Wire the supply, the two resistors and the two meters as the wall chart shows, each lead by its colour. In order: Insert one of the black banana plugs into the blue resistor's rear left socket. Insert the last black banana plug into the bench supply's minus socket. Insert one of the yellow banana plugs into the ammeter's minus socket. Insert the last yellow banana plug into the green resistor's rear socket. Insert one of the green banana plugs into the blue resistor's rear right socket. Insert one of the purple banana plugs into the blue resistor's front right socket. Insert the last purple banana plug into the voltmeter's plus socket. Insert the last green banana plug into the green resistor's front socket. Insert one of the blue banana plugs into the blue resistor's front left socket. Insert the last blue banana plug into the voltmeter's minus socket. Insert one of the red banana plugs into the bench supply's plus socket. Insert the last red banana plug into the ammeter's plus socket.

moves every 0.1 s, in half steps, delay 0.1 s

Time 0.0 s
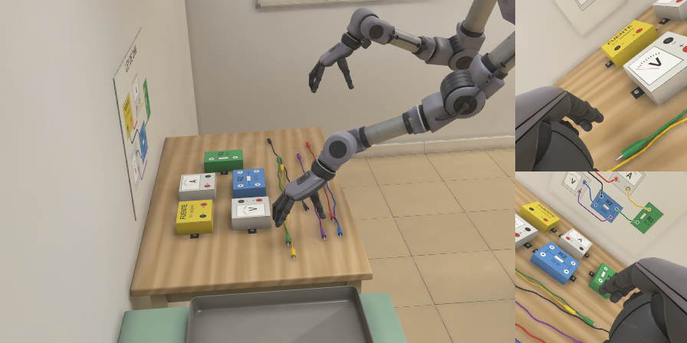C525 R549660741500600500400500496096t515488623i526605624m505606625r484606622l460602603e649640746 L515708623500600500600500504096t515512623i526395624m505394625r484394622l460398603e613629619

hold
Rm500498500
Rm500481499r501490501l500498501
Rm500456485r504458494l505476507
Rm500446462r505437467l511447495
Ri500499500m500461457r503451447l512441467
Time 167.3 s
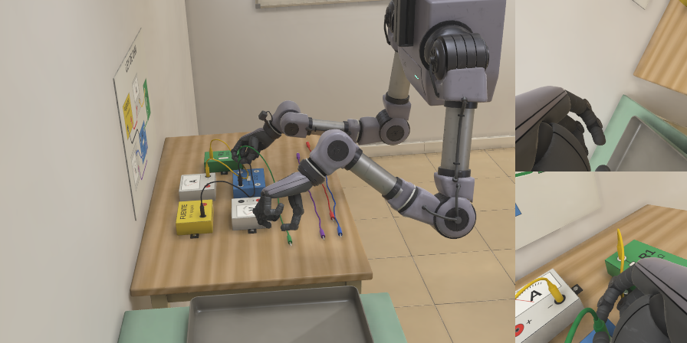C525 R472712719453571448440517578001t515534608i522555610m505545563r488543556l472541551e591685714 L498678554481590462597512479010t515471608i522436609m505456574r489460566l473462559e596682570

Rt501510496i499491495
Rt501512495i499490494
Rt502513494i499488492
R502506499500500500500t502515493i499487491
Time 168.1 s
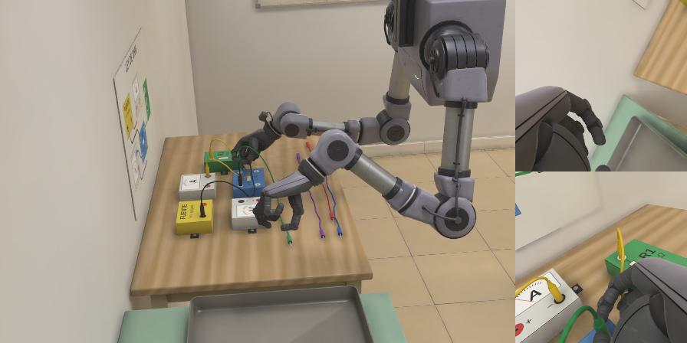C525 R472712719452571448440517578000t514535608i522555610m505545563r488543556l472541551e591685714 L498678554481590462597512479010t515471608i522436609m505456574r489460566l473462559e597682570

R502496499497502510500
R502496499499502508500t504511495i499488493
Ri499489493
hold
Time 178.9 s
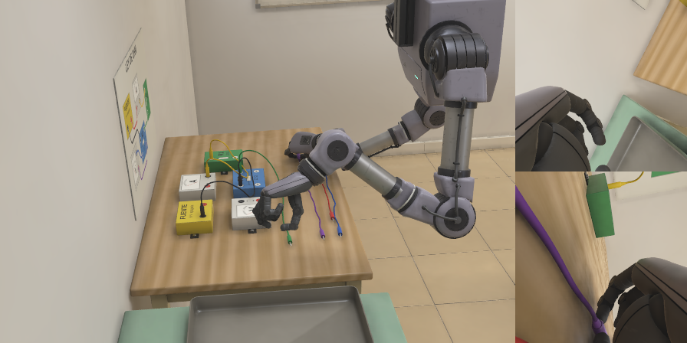C525 R521728765493568573406471518001t514534608i522556610m505543574r489540566l473538559e625678726 L498678554481590462597512479010t515471608i522436609m505456574r489460566l473462559e597682570

Rt502507497i499492495
Rm500500497r500500497l500500497
R503502498t502509497i499490495m500500497r500500497
R503486498496500501500t503514494i499486492m500500497l500500498
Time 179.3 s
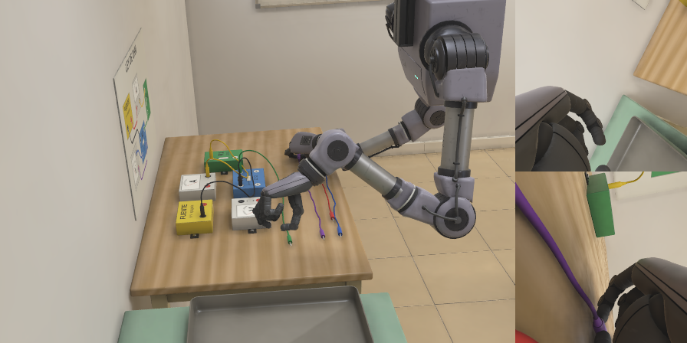C525 R521728765493568573406471518000t514535607i522556609m505543571r489540562l473538557e625678726 L498678554481590462597512479010t515471608i522436609m505456574r489460566l473462559e597682570

R502468499490500500500i499485490m500500497r500500497l500500498
R492450499478500501500i499486491m500500497r500501497l500500498
R482444493464502502500t503512495i499487492m500500497l500501498
R467450480454502503500t503513494i499486491m500500497r500501498l500501498
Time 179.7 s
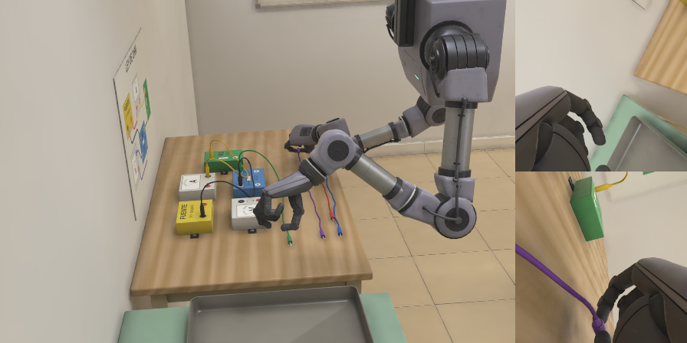C525 R520721764493576564406473522000t514535608i522555610m505543567r488541558l473538554e626677729 L498678554481590462597512479010t515471608i522436609m505456574r489460566l473462559e596682569

R454458467450500503500t504515493i499485490r500501498l500501498
R445462462450500503500t504516492i499484489m500501498l500501498
R445468462450500503500t503514493i499486490r500501499
R444468460447502503500t503512495i499487492r500501499l500501499
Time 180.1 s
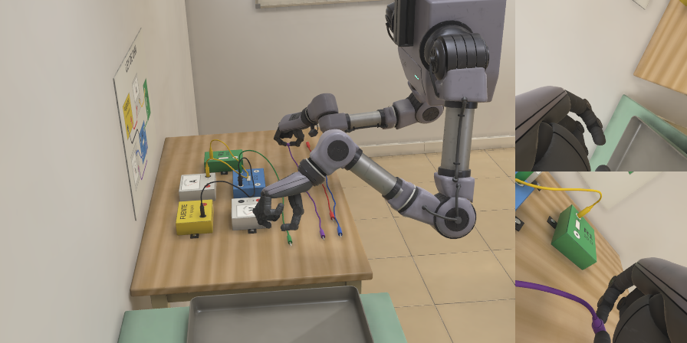C525 R511713756491594533407480531000t514535608i522555610m505544564r488542556l473539552e621677735 L498678554481590462597512479010t515471608i522436609m505456574r489460566l473462559e596682569

R445468459447502503500t503513494i499486491m500501499l500501499
R445468459447500503500t503515493i499485490
R445468462447500503500t504516492i499484489
R446468463447502503500
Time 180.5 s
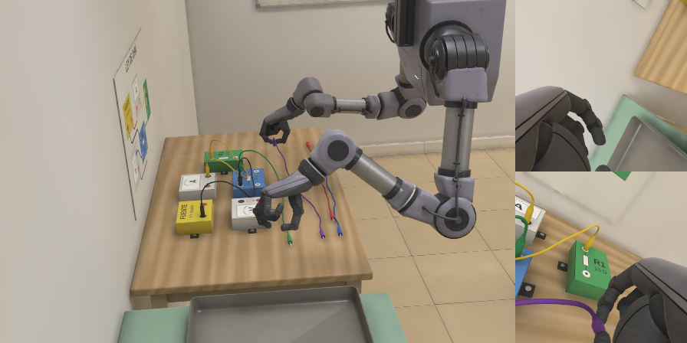C525 R499707746489599496407491537000t514535608i522555610m505545562r488543555l472540551e609675743 L498678554481590462597512479010t515471608i522436609m505456574r489460566l473462559e596682570

R445468462447502503500
R447474457447502503500
R451482457447500503500
R471508456450500503500
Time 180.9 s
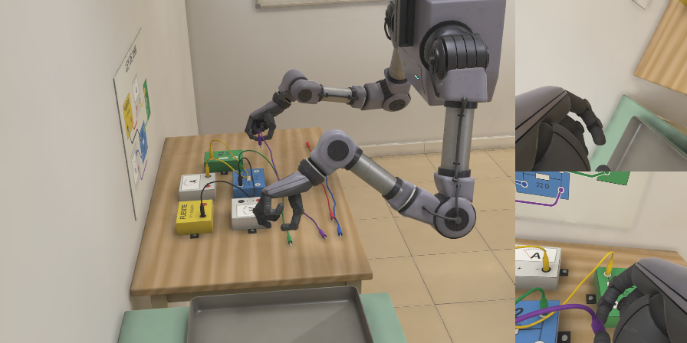C525 R488700736487590459408504539000t514535608i522555610m505545562r488543555l472540551e599672751 L498678554481590462597512479010t515471608i522436609m505456574r489460566l473462559e596682570

R493532458452502504500
R508544464462502504500
R512536476474502502500
R506520488t503514493i499486490
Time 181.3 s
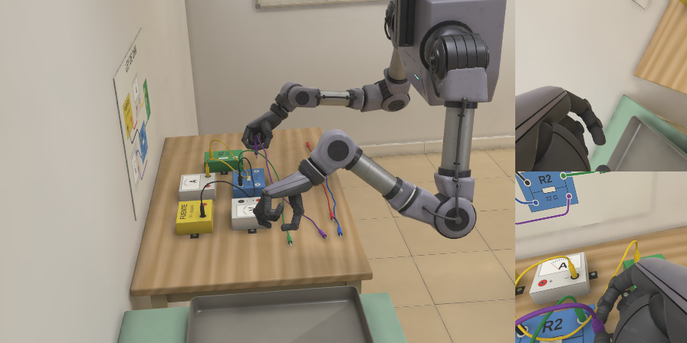C525 R486706726485573434408514536000t514535608i522555610m505545562r488543555l472540551e598672751 L498678554481590462597512479010t515471608i522436609m505456574r489460566l473462559e596682570

Rt502509496i499490493
Rt502507497i500492495
hold
R500502497
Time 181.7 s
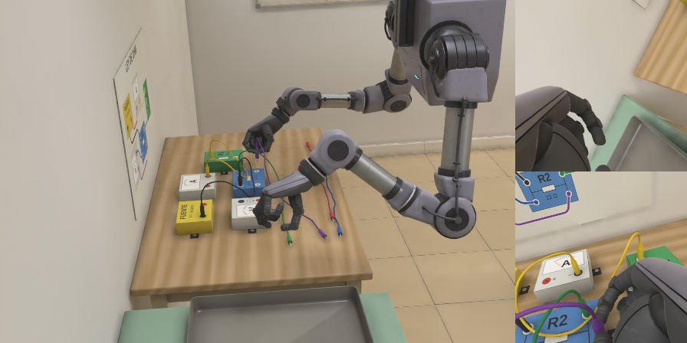C525 R486707725484571431408515536000t514535608i522555610m505545562r488543555l472540551e599672750 L498678554481590462597512479010t515471608i522436609m505456574r489460566l473462559e596682570

R498504484500498500500
R494508469502496499500
R495512471
R495516481503498500500
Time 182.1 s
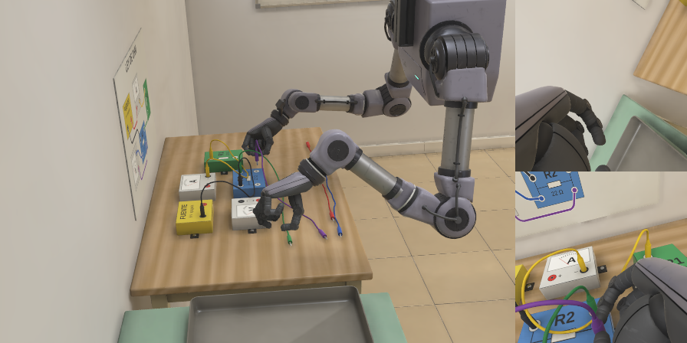C525 R486708721486571431408515535000t514535608i522555610m505545562r488543555l472540551e598675746 L498678554481590462597512479010t515471608i522436609m505456574r489460566l473462559e596682570

R500518493
R500516497
R500514500
R500514500
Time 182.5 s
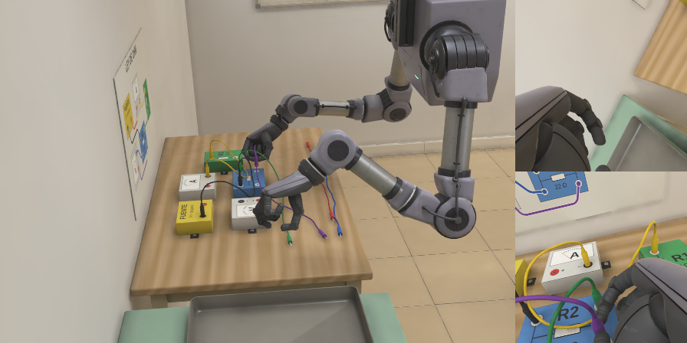C525 R485712720486572432407515534000t514535608i522555610m505545562r488543555l472540551e598677742 L498678554481590462597512479010t515471608i522436609m505456574r489460566l473462559e596682570

R500510500
Rt501509496i499491494
Rt501511495i499489493
Rt502512495i499488493
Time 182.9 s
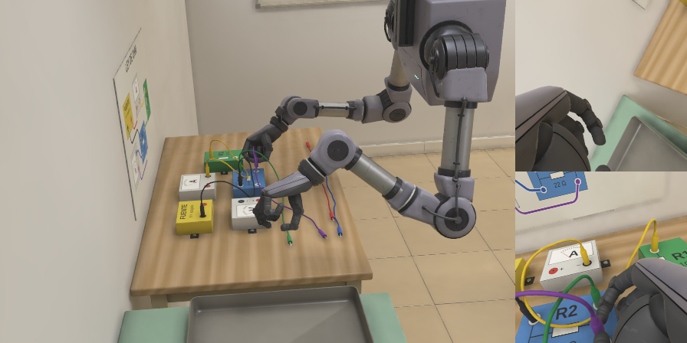C525 R485713720486572432407515534000t514534608i522555609m505545562r488543555l472540551e597677741 L498678554481590462597512479010t515471608i522436609m505456574r489460566l473462559e597682570

Rt502514494i499487492
Rt503516492i499486490
Ri499485490
hold
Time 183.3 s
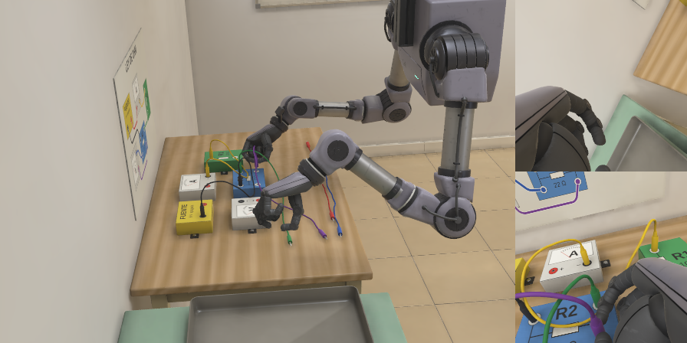C525 R485713720486572432407515535000t513535608i522554609m505545562r488543555l472540551e597677741 L498678554481590462597512479010t515471608i522436609m505456574r489460566l473462559e597682570

hold
Rt504513494i499489493
Rt504508496i500493496
hold
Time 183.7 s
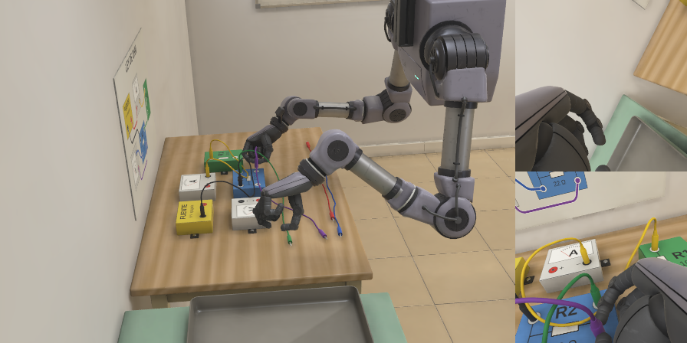C525 R485713720486572432407515535000t512535609i521554609m505545562r488543555l472540551e597677741 L498678554481590462597512479010t515471608i522436609m505456574r489460566l473462559e596682570

hold
hold
hold
hold
hold
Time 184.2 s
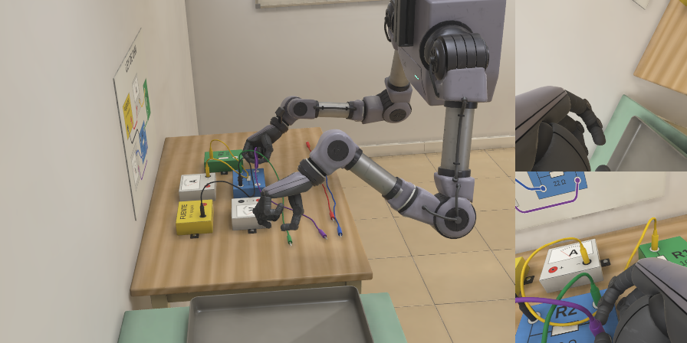C525 R485713720486572432407515535000t513534609i521554609m505545562r488543555l472540551e598677741 L498678554481590462597512479010t515471608i522436609m505456574r489460566l473462559e596682570

R500496500
R500494500
R501492502
R501494502
R500496500
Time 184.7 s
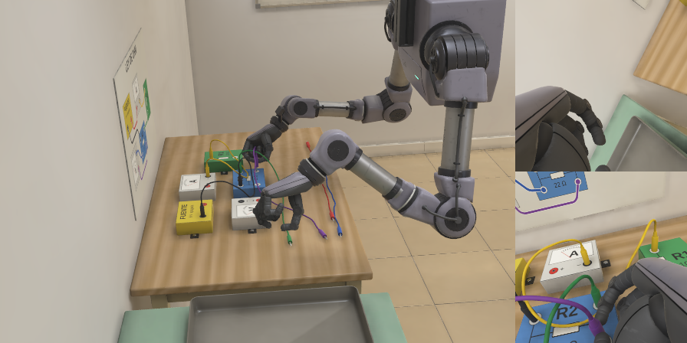C525 R485712720486572432407515535000t513534609i521554609m505545562r488543555l472540551e598677741 L498678554481590462597512479010t515471608i522436609m505456574r489460566l473462559e596682570

hold
hold
hold
R501500502493506498500t502507497i499494497
R502502503488512497500i499495497
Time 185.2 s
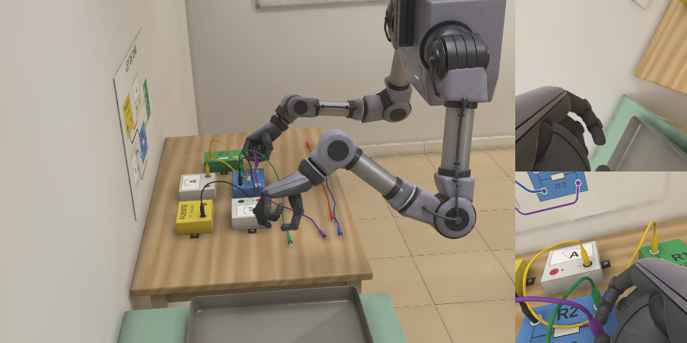C525 R485712720486572432407515535000t513534609i521554609m505545562r488543555l472540551e598677742 L498678554481590462597512479010t515471608i522436609m505456574r489460566l473462559e596682570

R502506503t502506497
R501506502497504500500i500496497
R498506501
R498506501i500496498
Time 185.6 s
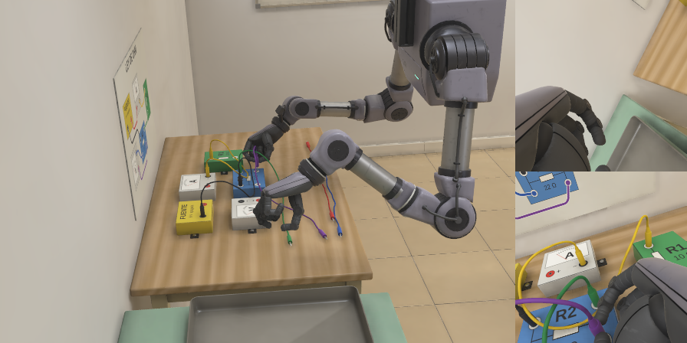C525 R486712720483568429410518539000t513534608i522554610m505545562r488543555l472540551e599677742 L498678554481590462597512479010t515471608i522436609m505456574r489460566l473462559e596682570

R500506500
R502508499
Ri499494497
R500502500t501507497
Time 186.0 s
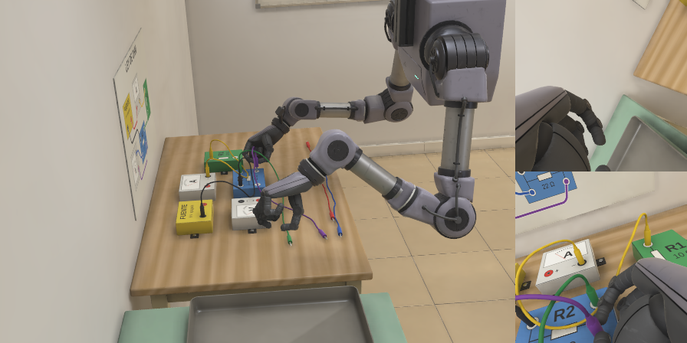C525 R486714720483568429410518539000t514535608i522555610m505545562r488543555l472540551e599677742 L498678554481590462597512479010t515471608i522436609m505456574r489460566l473462559e596682570

Rt501505498i500496498
R500500500
Rm500500501r500500501l500500501
R500498500
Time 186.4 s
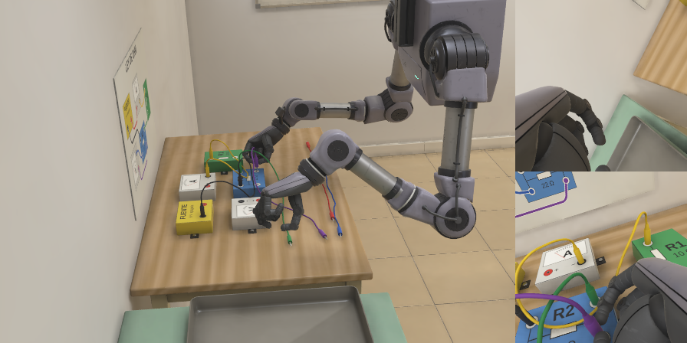C525 R486714720483568429410518539000t514535608i522554610m505545562r488543555l472540551e599677741 L498678554481590462597512479010t515471608i522436609m505456574r489460566l473462559e596682570

R500496500498500501500
R500498503494504502500
R499500506490508503500
R501502504491506502500
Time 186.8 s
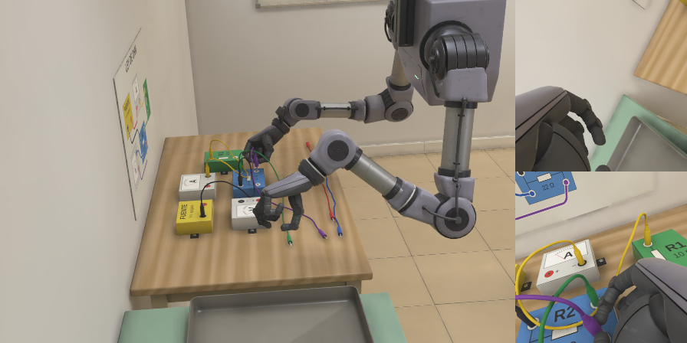C525 R486713720482567428410518540000t514535608i522554610m505545563r488543556l472540551e599677742 L498678554481590462597512479010t515471608i522436609m505456574r489460566l473462559e596682570

R501500502
hold
hold
hold
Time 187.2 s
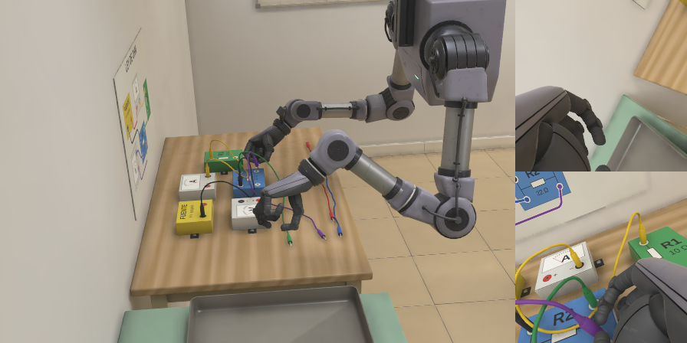C525 R485713721479564426411519541000t514535608i522554610m505545563r488543556l472540551e600676743 L498678554481590462597512479010t515471608i522436609m505456574r489460566l473462559e596682569

Rt501503498i500497498
Rt500501500i500499500
Rt500499500i500501500
hold
Rt500498500i500502500
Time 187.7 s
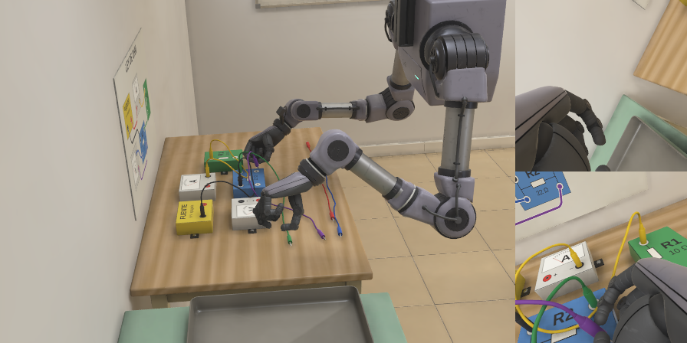C525 R486713721479564426411519541001t514534608i522555610m505545563r488543556l472540551e600676743 L498678554481590462597512479010t515471608i522436609m505456574r489460566l473462559e596682570

Rt501496500i501506500m500499504r500499504l500499503
Rt501493500i501508500m500498507r500498506l500499504
Rt501495500i501507500m500498508r500498507l500499505
Rt501498500m500500506r500499505l500499504
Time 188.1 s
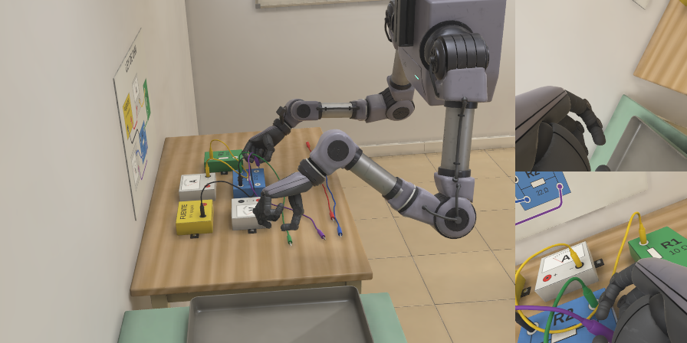C525 R486713721479564426411519541009t515529608i522562610m505544569r489541561l473539555e600676743 L498678554481590462597512479010t515471608i522436609m505456574r489460566l473462559e596682570

Rl500499504
Rm500500502r500500502
hold
Rm500500501
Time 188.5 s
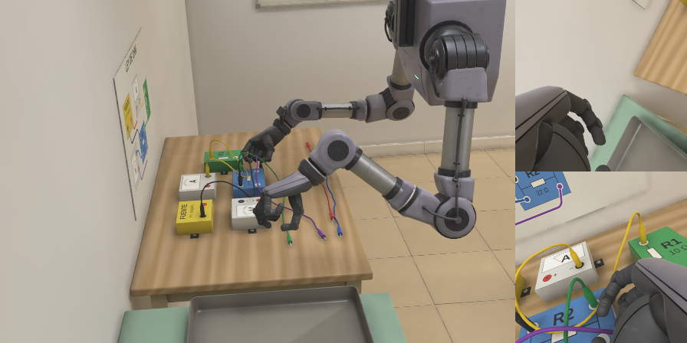C525 R486713721479564426411519541011t515528608i522564610m505543574r489540565l473538559e600676743 L498678554481590462597512479010t515471608i522436609m505456574r489460566l473462559e596682570

hold
hold
hold
hold
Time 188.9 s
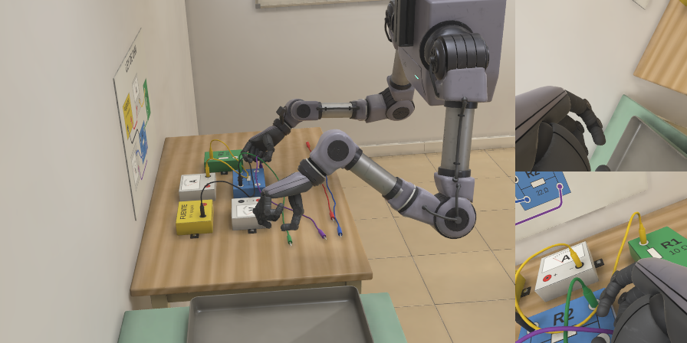C525 R486713721479564426411519541011t515528608i522564610m505544574r489540566l473538559e600676743 L498678554481590462597512479010t515471608i522436609m505456574r489460566l473462559e596682570

hold
hold
hold
R503498508506500498500
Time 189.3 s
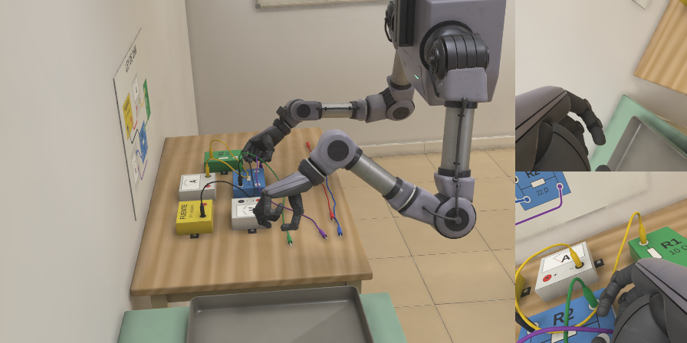C525 R486713721479564426411519541011t515528608i522564610m505544574r489540566l473538559e600676743 L498678554481590462597512479010t515471608i522436609m505456574r489460566l473462559e596682570

R508496517515500496500
R510496523524502494500
R511498524531502494500
R510498525534502492500
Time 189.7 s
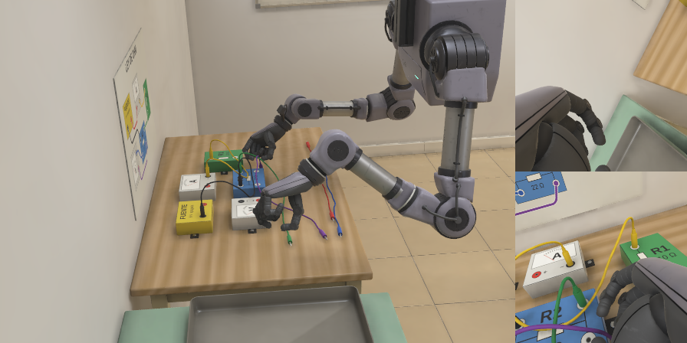C525 R487713725481573435412516544011t515528608i522564610m505544574r489540566l473538559e601676743 L498678554481590462597512479010t515471608i522436609m505456574r489460566l473462559e596682569

R508500527535502490500
R506500528537502492500
R508504527534502492500
R509508521530502492500
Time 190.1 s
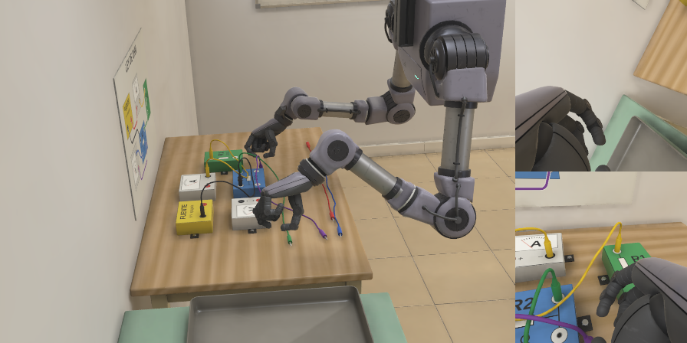C525 R489714732485589456413509549011t515528608i522564610m505544574r489540566l473538559e600678739 L498678554481590462597512479010t515471608i522436609m505456574r489460566l473462559e596682570

R505512514524502494500
R504520505
R504528502504500499500
R503520500
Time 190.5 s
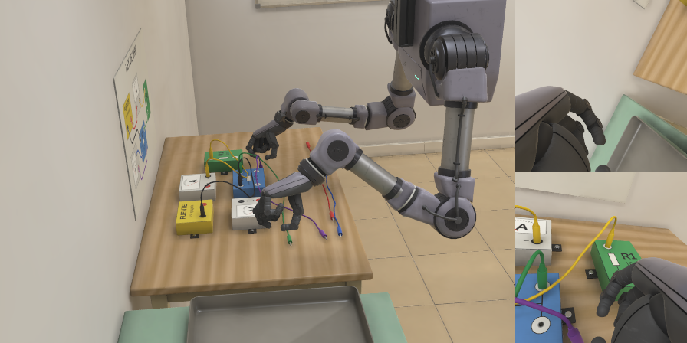C525 R490717735487594469414506551011t515528608i522564610m505544574r489540566l473538559e599680734 L498678554481590462597512479010t515471608i522436609m505456574r489460566l473462559e596682570

hold
hold
hold
R497508490500494497500
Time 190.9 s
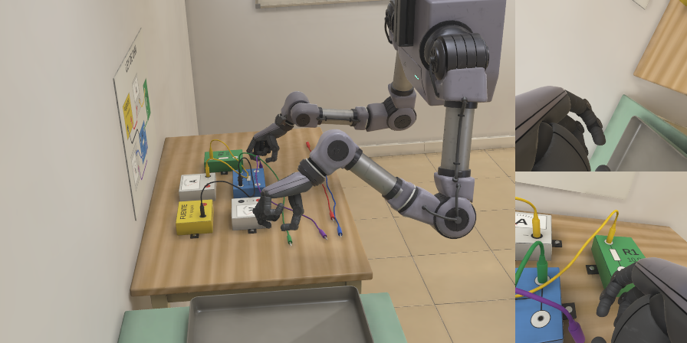C525 R491719735487594469414505551011t515528608i522564610m505544574r489540566l473538559e600681733 L498678554481590462597512479010t515471608i522436609m505456574r489460566l473462559e596682570

R493514478498486494500
R491516472500484493500
R493514475500486493500
R496508485499492496500
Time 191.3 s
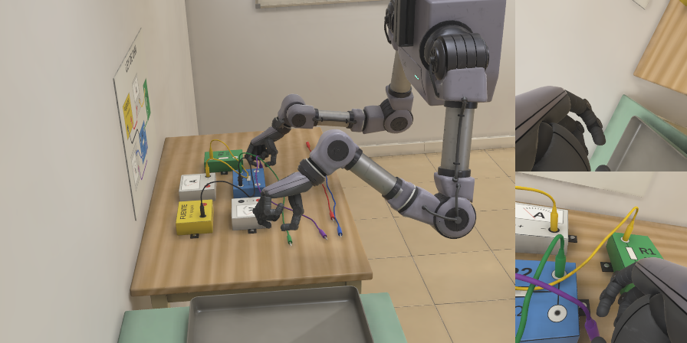C525 R489721730494595468410509543011t515528608i522564610m505544574r489540566l473538559e597682730 L498678554481590462597512479010t515471608i522436609m505456574r489460566l473462559e596682570

hold
R500500500
Rt500502500i500498500
Rt500505500i500495500
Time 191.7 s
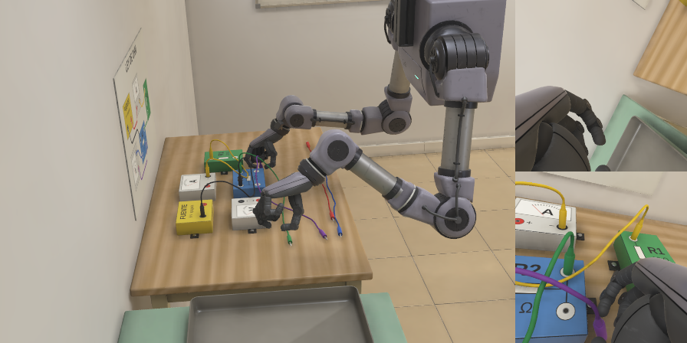C525 R489722729496594467409510541011t515528608i522564610m505544574r489540566l473538559e595682728 L498678554481590462597512479010t515471608i522436609m505456574r489460566l473462559e596682570

hold
Ri500495500
Rt500502500i500495500
Rt500502500i500495500
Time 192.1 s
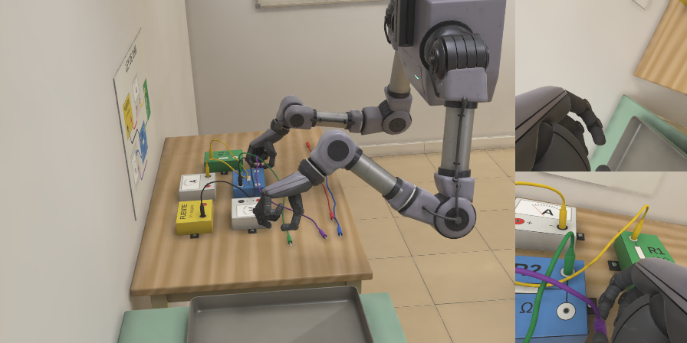C525 R489722729496594467409510541003t516533608i522558610m505544574r489540566l473538559e595682728 L498678554481590462597512479010t515471608i522436609m505456574r489460566l473462559e596682570

Rt500498500i500499500
Rt501502498i500497497m500500499r500500499l500500499
Rt501507496i499494495m500500497r500500497l500500497
Rt501510496i499492495
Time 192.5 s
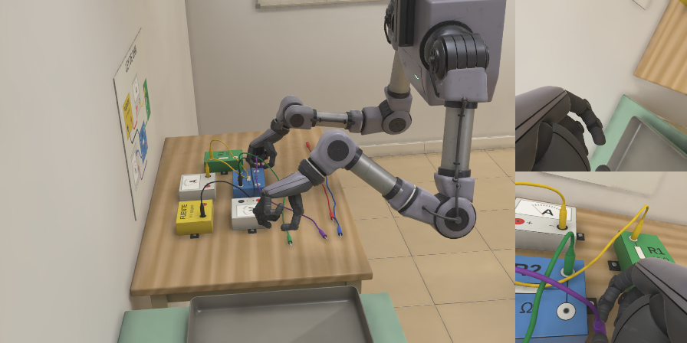C525 R489722729496594467409510541002t516533608i522556609m505544574r489540565l473538559e595682728 L498678554481590462597512479010t515471608i522436609m505456574r489460566l473462559e596682570

Rm500500497r500500497l500500498
Ri499491495m500500497r500500497l500500498
Rt502508497i499490495m500500497l500500498
Rt502505499i500493497m500500497r500500497l500500498
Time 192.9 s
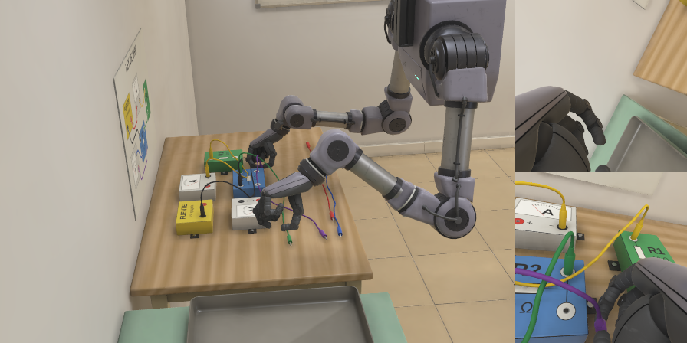C525 R489722729496594467409510541000t515535607i522556609m505544569r489540561l473538556e595682728 L498678554481590462597512479010t515471608i522436609m505456574r489460566l473462559e596682570

Rt502502500i500495498m500500497l500501498
Rm500500497r500501497l500501498
Rt501503499m500500497l500501498
Rm500501498
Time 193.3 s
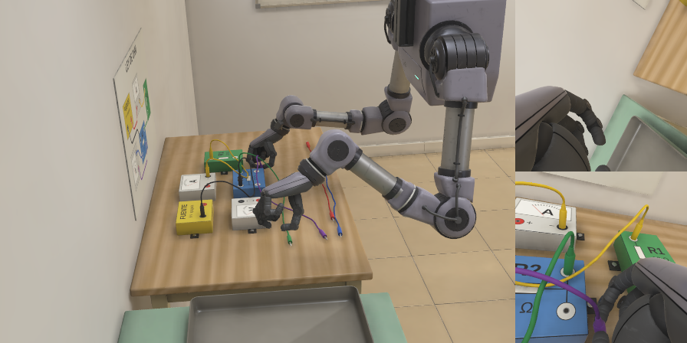C525 R489722729496594467409510541000t515534608i522555610m505544566r488541558l473539553e595682728 L498678554481590462597512479010t515471608i522436609m505456574r489460566l473462559e596682570

Rm500501498r500501499l500501499
R500498500t501505498i500495496
R500484500495500504500t501506498i499493496r500501499
R500470503489504506500l500500499
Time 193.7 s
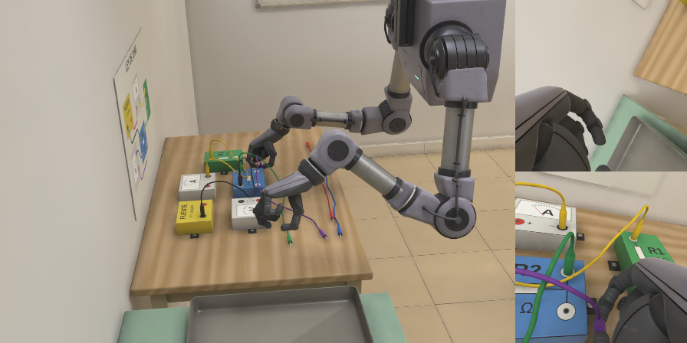C525 R489722729496594467409510541001t515534608i522555610m505545563r488542557l472540552e595682728 L498678554481590462597512479010t515471608i522436609m505456574r489460566l473462559e596682570

R501458504482508509500t502507498i500492496
R501454502474510512500
R501452494470510513500i499492495
R497458490470510513500t502508497i499491494
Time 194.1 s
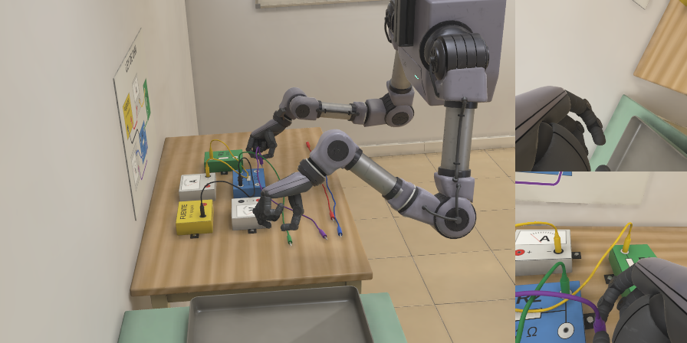C525 R489713729487588454411510545000t515535608i522555610m505545563r488543556l472540551e599679737 L498678554481590462597512479010t515471608i522436609m505456574r489460566l473462559e596682569

R492478486476508511500t502507498i499492495
R492500486485506507500m500500499
R494504489492504503500
R496502495
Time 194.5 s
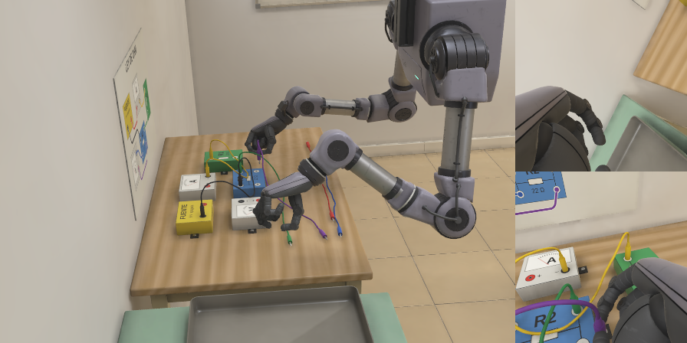C525 R487709725478579442413511548000t515535608i522555610m505545563r488543556l472540551e602677741 L498678554481590462597512479010t515471608i522436609m505456574r489460566l473462559e596682569

R498500501498500501500
hold
hold
hold
